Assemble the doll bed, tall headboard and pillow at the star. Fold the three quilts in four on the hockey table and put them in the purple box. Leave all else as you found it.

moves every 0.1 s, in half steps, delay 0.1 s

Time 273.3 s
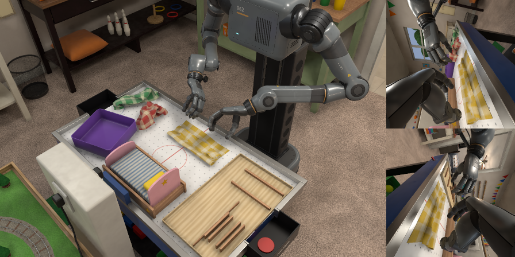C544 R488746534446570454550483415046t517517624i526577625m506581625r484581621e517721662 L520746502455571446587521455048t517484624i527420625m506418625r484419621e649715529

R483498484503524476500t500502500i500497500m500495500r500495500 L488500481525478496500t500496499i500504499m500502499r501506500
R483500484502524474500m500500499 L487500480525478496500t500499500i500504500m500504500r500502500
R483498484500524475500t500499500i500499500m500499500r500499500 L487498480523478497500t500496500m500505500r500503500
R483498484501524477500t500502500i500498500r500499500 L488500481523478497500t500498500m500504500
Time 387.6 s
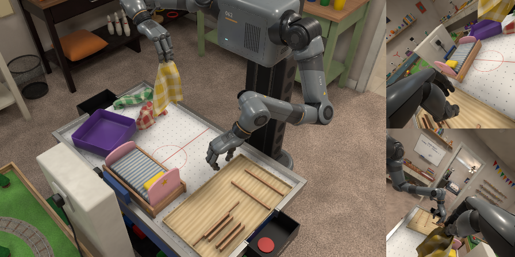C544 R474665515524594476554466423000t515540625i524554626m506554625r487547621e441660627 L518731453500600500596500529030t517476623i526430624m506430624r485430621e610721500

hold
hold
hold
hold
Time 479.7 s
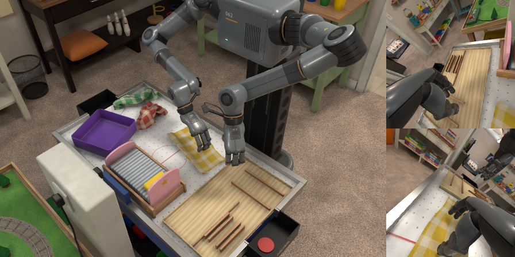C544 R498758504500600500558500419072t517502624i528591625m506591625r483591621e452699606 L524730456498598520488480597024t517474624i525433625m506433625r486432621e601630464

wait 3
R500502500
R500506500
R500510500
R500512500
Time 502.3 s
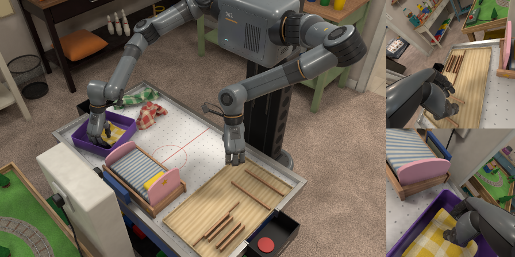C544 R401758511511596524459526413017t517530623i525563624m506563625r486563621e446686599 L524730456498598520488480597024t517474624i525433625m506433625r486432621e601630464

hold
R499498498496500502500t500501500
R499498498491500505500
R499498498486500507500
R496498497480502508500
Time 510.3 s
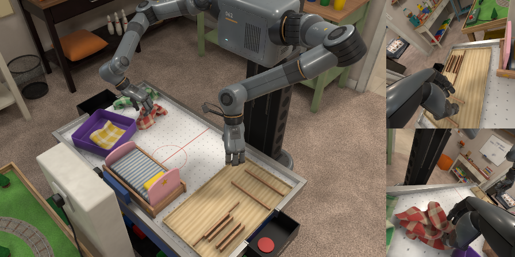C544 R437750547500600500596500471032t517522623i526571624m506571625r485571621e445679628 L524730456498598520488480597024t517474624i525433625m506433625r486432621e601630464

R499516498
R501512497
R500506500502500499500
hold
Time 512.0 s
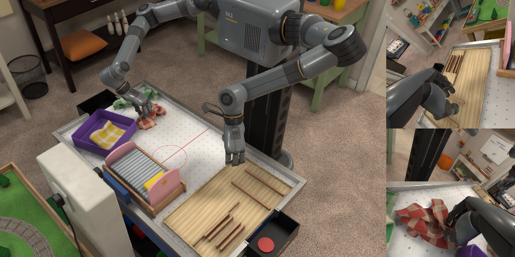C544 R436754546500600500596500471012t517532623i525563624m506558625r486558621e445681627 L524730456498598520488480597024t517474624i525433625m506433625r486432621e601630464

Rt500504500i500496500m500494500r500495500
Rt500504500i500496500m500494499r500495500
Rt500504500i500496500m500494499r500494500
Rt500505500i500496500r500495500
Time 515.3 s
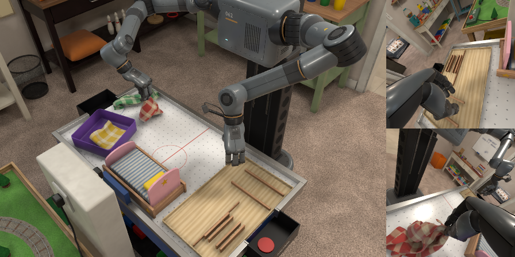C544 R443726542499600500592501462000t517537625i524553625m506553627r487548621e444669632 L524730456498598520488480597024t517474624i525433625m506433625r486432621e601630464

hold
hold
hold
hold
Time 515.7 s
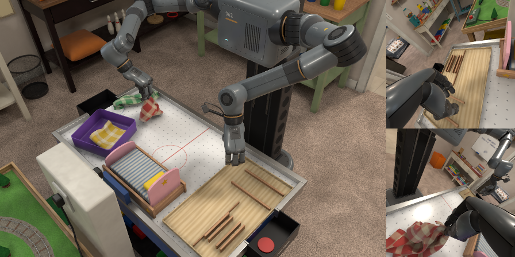C544 R444725541499600500592501461000t517537625i524553625m506553627r487548621e444669632 L524730456498598520488480597024t517474624i525433625m506433625r486432621e601630464

hold
hold
hold
hold
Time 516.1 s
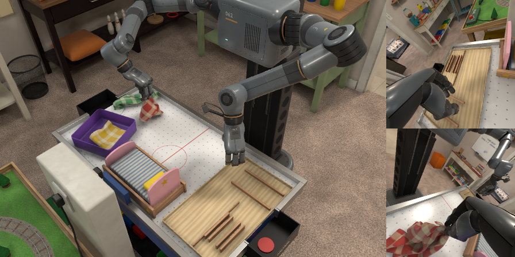C544 R444726541499600500592501461000t517537625i524553625m506553627r487548621e444669632 L524730456498598520488480597024t517474624i525433625m506433625r486432621e601630464

hold
hold
hold
hold
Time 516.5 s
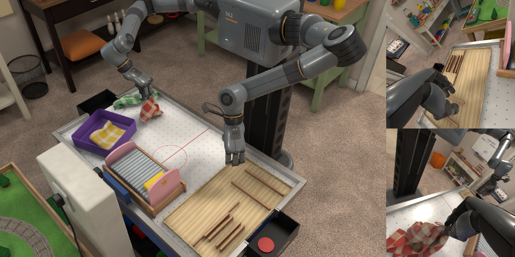C544 R444726541499600500592501461000t517537625i524553625m506553627r487548621e444669632 L524730456498598520488480597024t517474624i525433625m506433625r486432621e601630464

hold
hold
hold
hold
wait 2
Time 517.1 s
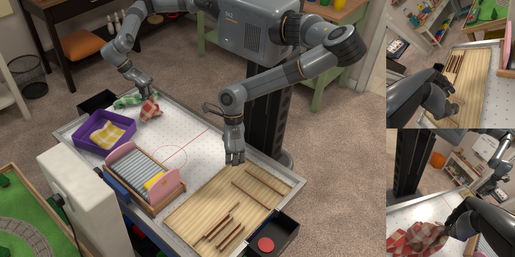C544 R444726541499600500592501461000t517537625i524553625m506553627r487548621e444669632 L524730456498598520488480597024t517474624i525433625m506433625r486432621e601630464

hold
hold
Le515522494
Le522542491
Le525548492
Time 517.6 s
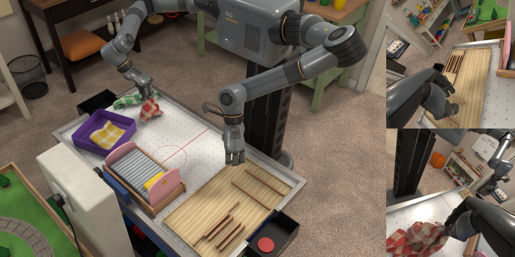C544 R444726542499600500592501461000t517537625i524553625m506553627r487548621e444669632 L524730456498598520488480597024t517474624i525433625m506433625r486432621e603634463

Le521546493
Le524546494
Le521546496
Le517546498
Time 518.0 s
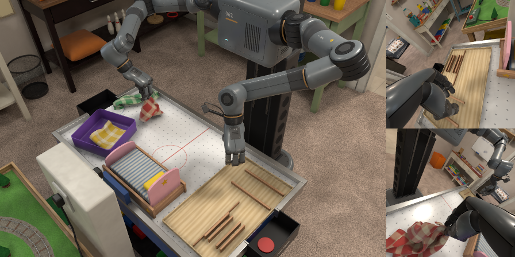C544 R444725541499600500592501461000t517537625i524553625m506553627r487548621e444669632 L524730456498598520488479597024t517474624i525433625m506433625r486432621e608644462

Le515546499
Le513544500
L500500500e516550501
Le513552502
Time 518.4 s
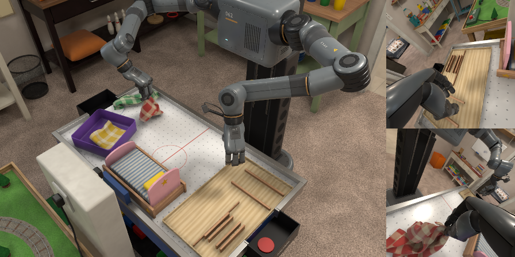C544 R444725541499600500592501461000t517537625i524553625m506553627r487548621e444669632 L524730456498598521488479597024t517474624i525433625m506433625r486432621e610651462

Re500502500 Le512552505
Le510554506
Le509560509
Le506562511
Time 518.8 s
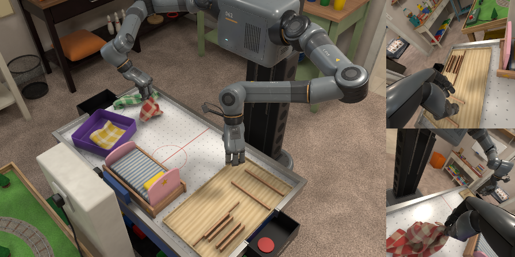C544 R444725541499600500592501461000t517537625i524553625m506553627r487548621e444669632 L524730456498598521488479597024t517474624i525433625m506433625r486432621e613663463

Le505564513
Le500570518
Le500574522
R501498502 L500500500498502501500t500504500i500496500m500496500r500496500e498562522
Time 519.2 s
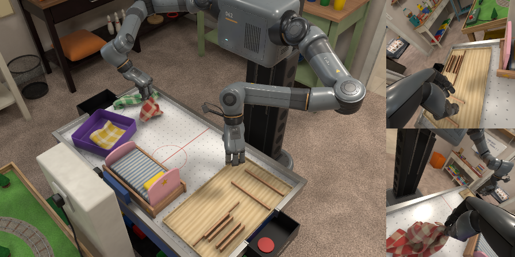C544 R444725541499600500592501461000t517537625i524553625m506553627r487548621e444669632 L524730456498598521488479597024t517474624i525433625m506433625r486432621e614681467

R501494502500502500500 L498498501499506503500t500505500i501494500m500495500r500495500e505532513
R500488500499504498500 L499496503500510504500t500505500
R500482500 L499494503501516506500
R500476500499504498500 L497492504503520510500
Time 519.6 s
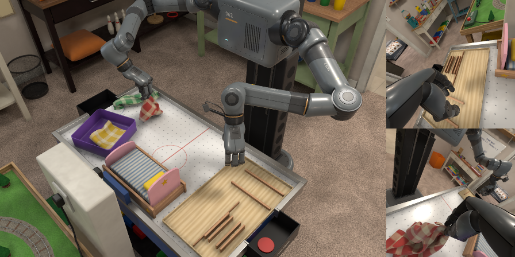C544 R444724542500600500592500460000t517537625i524553625m506553627r487548621e444668632 L524729456497598521494479598034t517478624i526428625m506428625r485428621e617684469

R501470497499506498500 L497490504504526512500
R501468497498506496500 L498490505505528513500
R501466497498506496500 L497490506505530513500
R501466497499508498500 L497490506504530516500
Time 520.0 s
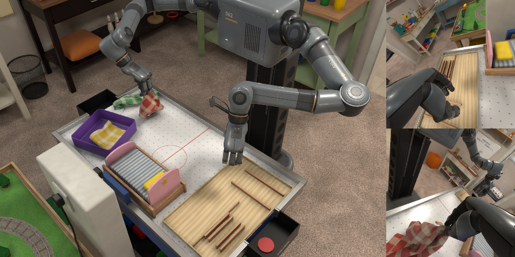C544 R444718541502600499590498457000t516537625i524553625m506553627r487548621e444666633 L524728457493597524511477597035t517479624i526427625m506428625r485427621e622681470

R503468496499508498500 L497488506504530516500
R504468495498508496500 L497488506505530513500
R504468495498506496500 L496488509505530513500
R503468494499506498500 L496490509505530513500
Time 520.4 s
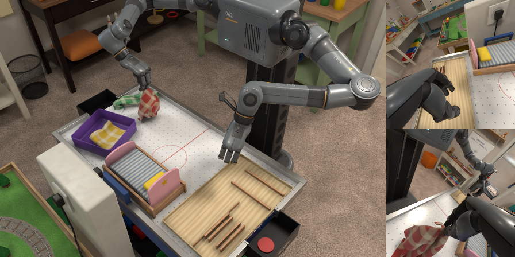C544 R444711540503600498587496452000t516537625i524553625m506553627r487548621e444664635 L523725458489595529536476590035t517479624i526427625m506428625r485427621e629677473

R503468494499506498500 L497490508504530516500
R503470494498508496500e501484506 L497490506504528516500
R505470493498508496500e500480504 L496490509505528513500
R505470493499506498500e501486502 L496488509505530513500e511480503
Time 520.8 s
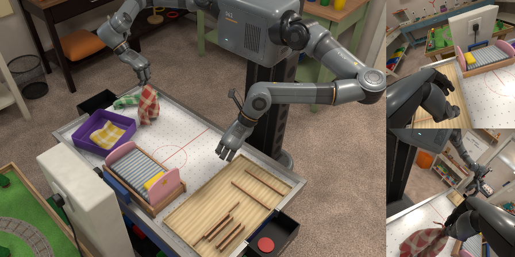C544 R445705539505600496585494447000t516537625i524553625m506553627r487548621e444661635 L522723460486593535557479579035t517479624i526427625m506428625r485427621e634673475

R505472493499506498500 L496488509505530513500e512486505
R505472493498506496500 L495488507505530513500e507502505
R505472493498506496500 L494490510505530513500
R504472491498508496500 L494490510506528515500
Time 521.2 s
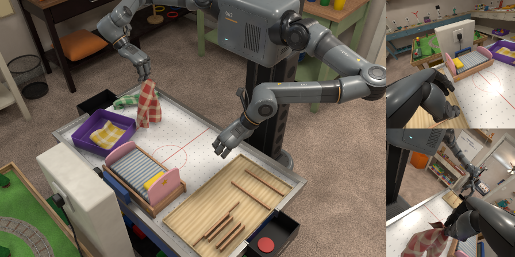C544 R447698537507600495582492444000t516537625i524553625m506553627r487548621e444658635 L520720463485590541575484564035t517479624i526427625m506428625r485427621e636671476

R506474490499508498500 L494490510507524517500
R507474492499508498500 L497490511509516518500
R508474489496512497500 L499490512516502519500
R510474488496514497500 L499490512522492520500
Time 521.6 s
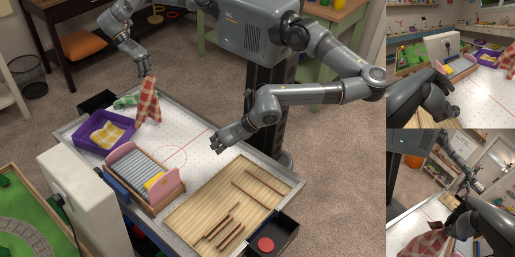C544 R448692535508599493578489438000t516537625i524553625m506553627r487548621e444656636 L519718465480585549587492549035t517479624i526427625m506428625r485427621e638673478

R511474487499512498500 L500490513523488522500
R512474485499512498500 L499492516523488522500
R512476480497512499500 L499492516522488520500
R514476479496514497500 L499492516522488520500
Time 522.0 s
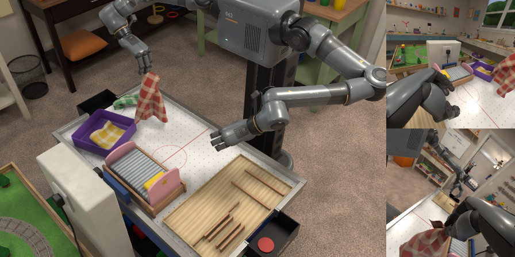C544 R450687532509599491572487432000t516537625i524553625m506553627r487548621e444655636 L518715468465573559584497554035t517479624i526427625m506428625r485427621e641676482

R516476478496514497500 L499490519523488522500
R516476478497514499500 L499490521524488521500
R518476475497512499500 L500492522524488521500
R520478474496512497500 L500492522523488522500
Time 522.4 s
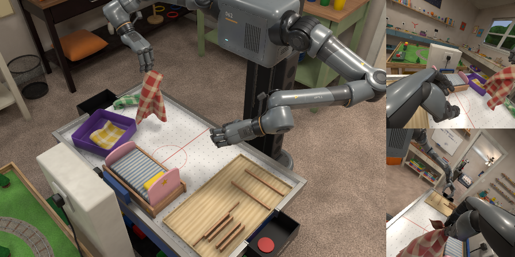C544 R454681527509599488564485424000t516537625i524553625m506553627r487548621e444654635 L517712473447553566578500562035t517479624i526427625m506428625r485427621e646685491

R519480472498512496500 L500492522523488522500
R520478474499512498500 L500492522523488522500
R521478471497514499500e495488487 L500492525523488522500e510530540
R523478470497514499500 L500492527522490520500e509524538
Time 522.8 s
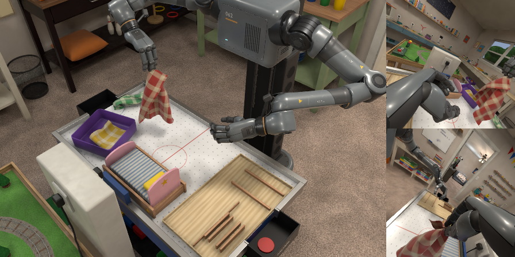C544 R458677522510599486557483420000t516537625i524553625m506553627r487548621e443653632 L517710477435535568573502569035t517479624i526427625m506428625r485427621e648692498

R523480470496512497500 L500492527522490520500e505532545
R523482470496512497500 L500492525522488520500e502538551
R519484472497512499500 L498494522519490519500e498536548
R516486478497508499500 L499494519515492515500e497530542
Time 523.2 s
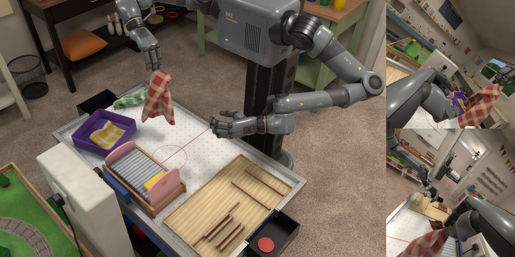C544 R463673515510598483549481415000t516537625i524552625m506553627r487548621e442652629 L517708483426513566566501575035t517479624i526427625m506428625r485427621e649698508

R510490486499506498500 L500496513512494510500
R506494490 L500498509508496507500
R503496494498502501500
hold
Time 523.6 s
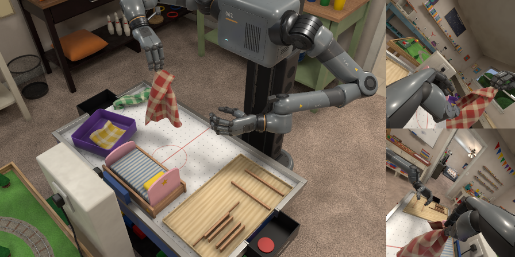C544 R465670511510598482545480413000t516537625i524552625m506553627r487548621e441651626 L516706486422500562562500578035t517479624i526427625m506428625r485427621e649703515

hold
hold
R501500502
hold
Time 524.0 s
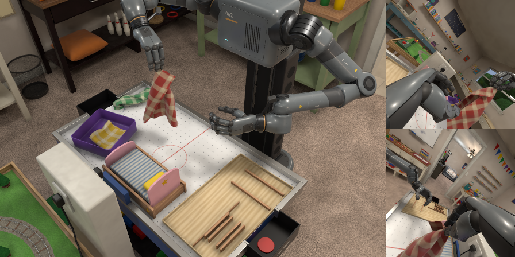C544 R465670511509598481544479413000t516537625i524552625m506553627r487548621e441651626 L516706486422500562562500578035t517479624i526427625m506428625r485427621e649704515

hold
R500500500
R500500500502500499500
hold
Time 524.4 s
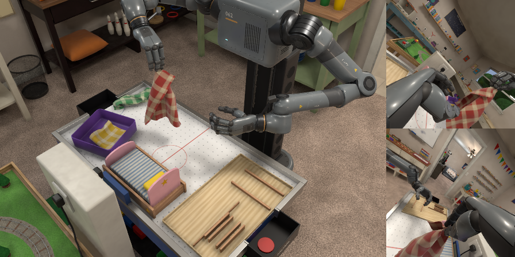C544 R466670511509598481544479413000t516537625i524552625m506553627r487548621e441651626 L516706486422500562562500578035t517479624i526427625m506428625r485427621e649704515

hold
hold
hold
hold
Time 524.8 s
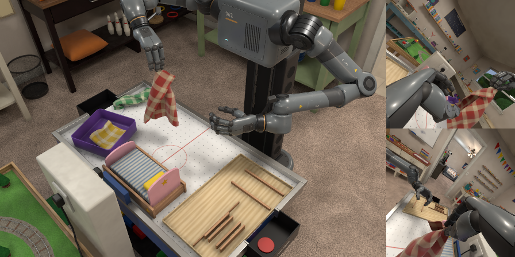C544 R466670511509598482544480413000t516537625i524552625m506553627r487548621e441651626 L516706486422500562562500578035t517479624i526427625m506428625r485427621e649704515

hold
hold
hold
hold
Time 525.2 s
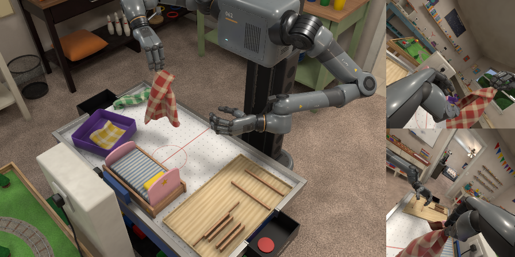C544 R466670511509598482544480413000t516537625i524552625m506553627r487548621e441651626 L516706486422500562562500578035t517479624i526427625m506428625r485427621e649704515

hold
hold
hold
hold
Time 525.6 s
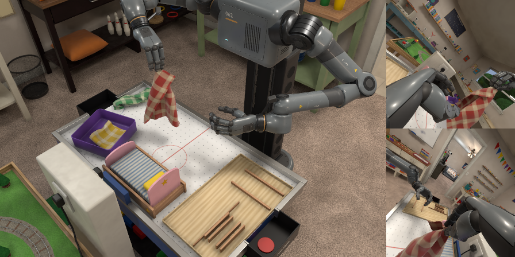C544 R466670511509598482544480413000t516537625i524552625m506553627r487548621e441651626 L516706486422500562562500578035t517479624i526427625m506428625r485427621e649704515

hold
hold
hold
hold
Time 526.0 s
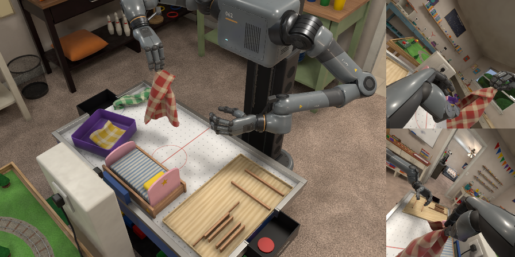C544 R466670511509598482544480413000t516537625i524552625m506553627r487548621e441651626 L516706486422500562562500578035t517479624i526427625m506428625r485427621e649704515

hold
hold
hold
hold
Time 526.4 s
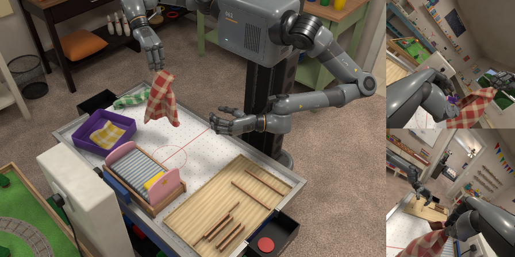C544 R466670511509598482544480413000t516537625i524552625m506553627r487548621e441651626 L516706486422500562562500578035t517479624i526427625m506428625r485427621e649704515

hold
hold
R499500498500504500500 L495496503t500497500i500501500r500503500
R499500498500508500500 L490492503500498500500t501492499i500503500m500502500
R496500497500510500500 L484490504500496500500t500497500i500502500
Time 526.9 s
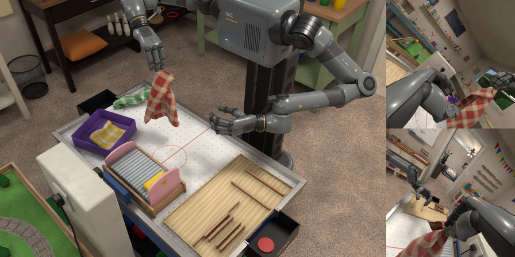C544 R465670511509598482543480412000t516537625i524552625m506553627r487548621e441651626 L516706486422500562562500578035t517479624i526427625m506428625r485428621e649703515

R495500496500514500500 L479488504500494500500t500496499i500502500
R495500496500518500500 L473484505500494500500t500502500i500502500m500502500
R495500494500522500500 L470480507500492500500
R494500492500524500500 L467478506500492500500e474366363
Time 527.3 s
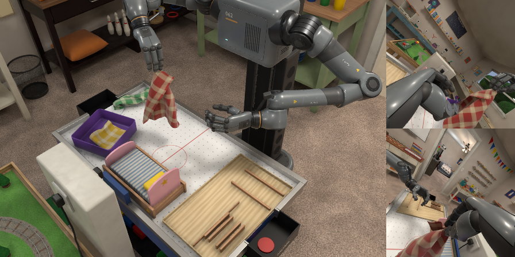C544 R465670510507598481534480408000t516537625i524552625m506553627r487548621e441650627 L511703486420500560560500580027t517474623i526430625m506430625r485430621e649697505

R494500492500524500500 L470482500500490500500e461394399
R495500494500524500500 L469482501500490500500
R495500494498524501500 L470480502500490500500
R495500494499524503500 L468478503500490500500
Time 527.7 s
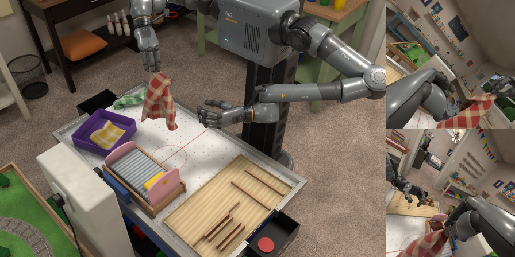C544 R463671508504598480517480403000t516537625i524552625m506553627r487548621e442648628 L504699487416500554554500584028t517476623i526431625m506431625r485430621e642675482

R494500492501524502500 L469480505499490498500
R494500492500524500500 L467480506499492498500
R494500492500522500500 L466480504499492498500
R495500494500522500500 L466478504500492500500
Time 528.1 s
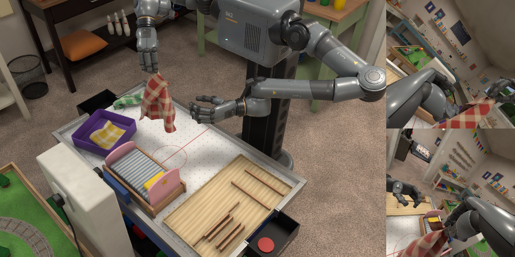C544 R461670507500598480499480402000t515537625i524552625m506553627r487548621e442648627 L497695488412500548548500588028t517476623i526431625m506431625r485430621e634672475

R495500494500524500500 L467478506500492500500
R494502492500524500500 L467480506500490500500
R494500492500524500500 L466480504500490500500
R494500492501524502500 L466478504500492500500
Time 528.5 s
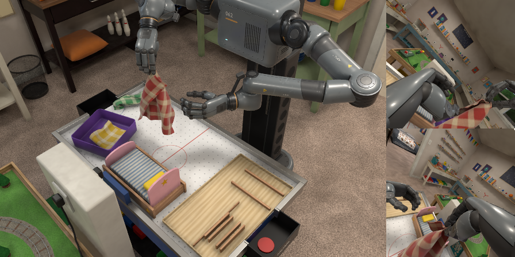C544 R460671505496598480480480404000t515537625i524552625m506553627r487548621e441649623 L488690488409500541541500591028t517476623i526431625m506431625r485430621e624674469

R494500492501524502500 L468478503500492500500e456498480
R495500494500520500500 L472482503500492500500e451476476
R495500496500518500500 L475484504500494500500e453462475
R498500496500514500500 L481486503500494500500e460464480
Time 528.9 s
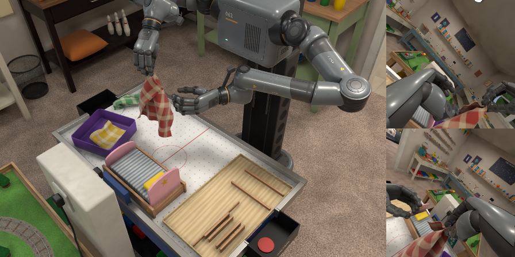C544 R458671503493598481465480409000t515537625i524552625m506554627r487548621e440650618 L482686489407500536536500593028t517476623i526431625m506431625r485430621e614670464

R498500496500508500500 L488492502e470470486
R499500498500504500500 L494496501e481482494
hold
hold
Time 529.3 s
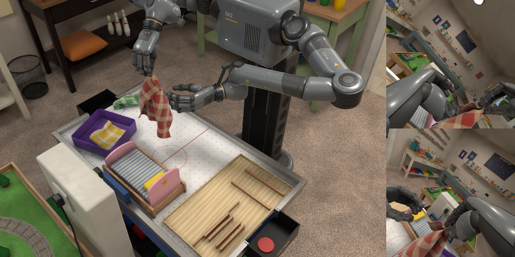C544 R458671503492598482459480411000t515537624i524552625m506554627r487548621e439650617 L479684489406500534534500594028t517476623i526431625m506431625r485430621e610666462

hold
hold
hold
hold
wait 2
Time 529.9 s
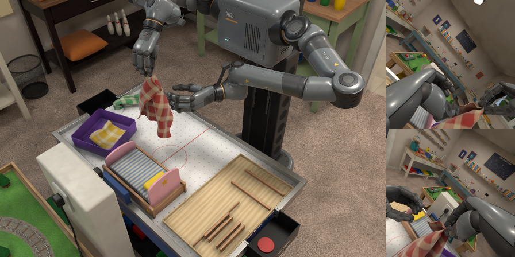C544 R458671503492598482459480411000t515537625i524552625m506554627r487548621e439650617 L479684489406500534534500594028t517476623i526431625m506431625r485430621e610666462

L496500502
L491500505
L486500507e481498494
L481500507500498500500e470490491
L475502508e466496491
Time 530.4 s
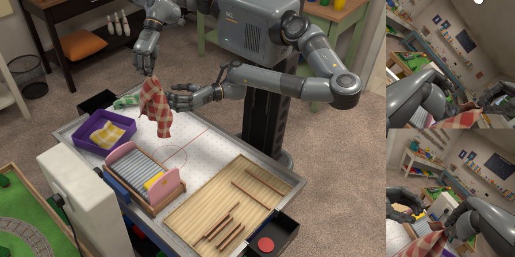C544 R458671503491598482459480411000t515537625i524552625m506554627r487548621e439650617 L477684490406500534534500594028t517476623i526431625m506431625r485430621e608666462

L472502512e458494493
L471502513e456494494
L471500513e456488494
L474502511e461490495
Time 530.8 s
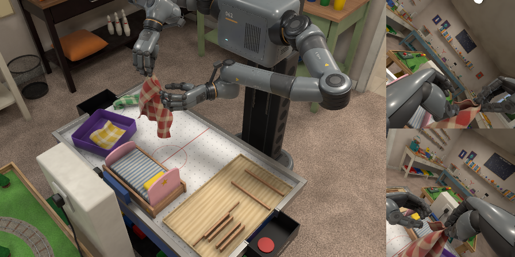C544 R458671503491598482459480411000t515537625i524552625m506554627r487548621e439650617 L471685493406500533533500594028t517476623i526431625m506431625r485430621e597664460

L480500508e469486496
L485500506e476486497
L488500504e483490498
Le489496501
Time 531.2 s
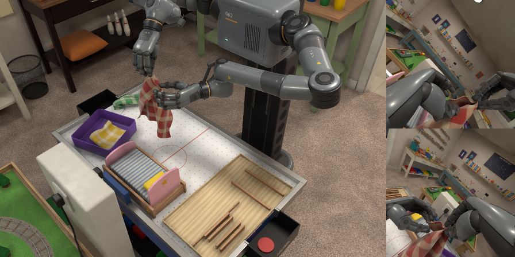C544 R458671503492598482459480411000t515537625i524552625m506554627r487548621e439650617 L467685494406500533533500594028t517476623i526431625m506431625r485430621e592662459

hold
hold
hold
Lt500496500i500505500m500505500r500505500
hold
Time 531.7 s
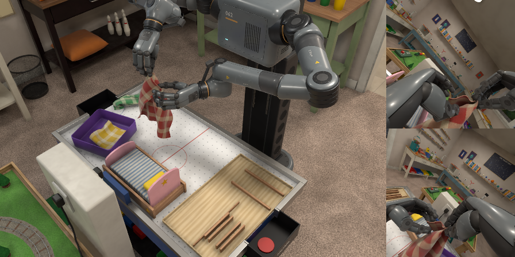C544 R458671503492598482459480411000t515537624i524552625m506554627r487548621e439650617 L466685494406500533533500594028t517476623i526431625m506431625r485430621e591662459

Lt500496500i500505500m500505500r500505500
Lt500496500i500505500m500505500r500506500
Li500505500m500505500r500505500
Lt500497500i500505500m500505500r501506500
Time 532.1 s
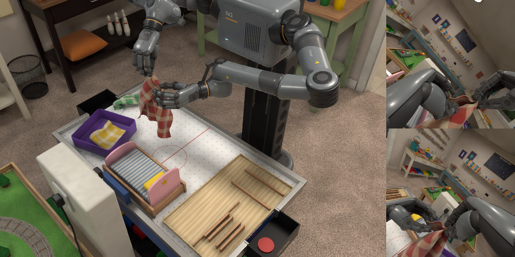C544 R458671503492598482459480411000t515537625i524552625m506554627r487548621e439650617 L466685494406500533533500594018t517471623i525437625m506437625r486436621e591662459

Lt500496500i499505500m500505500r501506500
Li499505500m500505500r501506500
Lt500496500i499506500m500505500r501506500
Lt500496500i499506500m500506500r500505500
